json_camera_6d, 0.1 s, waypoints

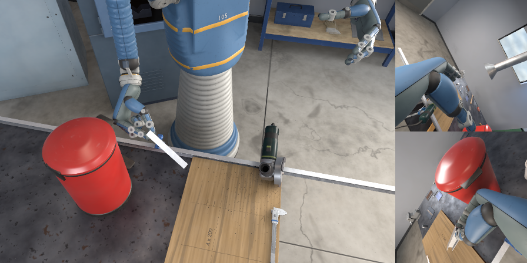R -203 18 1151, 66 74 -10, -73 67 13, 0, tips 26 47 197, 33 71 196, 11 72 102, -19 64 101. L 513 -353 1060, -88 41 -23, -47 -82 33, 154, tips 26 17 196, 37 -167 199, 7 -168 200, -22 -169 194. Camera 2071, 0 -62 -78
{"right": {"position": [-0.203, 0.018, 1.151], "rotation": [-0.158, 0.012, -0.987, -0.733, 0.668, 0.125], "gripper": 0.000, "thumb": [0.026, 0.047, 0.197], "index": [0.033, 0.071, 0.196], "middle": [0.011, 0.072, 0.102], "ring": [-0.019, 0.064, 0.101]}, "left": {"position": [0.513, -0.353, 1.060], "rotation": [0.055, -0.401, -0.914, -0.468, -0.819, 0.331], "gripper": 0.154, "thumb": [0.026, 0.017, 0.196], "index": [0.037, -0.167, 0.199], "middle": [0.007, -0.168, 0.200], "ring": [-0.022, -0.169, 0.194]}}

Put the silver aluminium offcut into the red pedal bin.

{"right": {"position": [-0.213, 0.027, 1.137], "rotation": [-0.157, 0.016, -0.987, -0.733, 0.668, 0.127], "gripper": 0.000, "thumb": [0.027, 0.052, 0.195], "index": [0.033, 0.068, 0.195], "middle": [0.011, 0.072, 0.102], "ring": [-0.019, 0.064, 0.100]}, "left": {"position": [0.512, -0.351, 1.059], "rotation": [0.054, -0.402, -0.914, -0.468, -0.819, 0.332], "gripper": 0.154, "thumb": [0.026, 0.017, 0.196], "index": [0.037, -0.167, 0.199], "middle": [0.007, -0.168, 0.200], "ring": [-0.022, -0.169, 0.194]}}
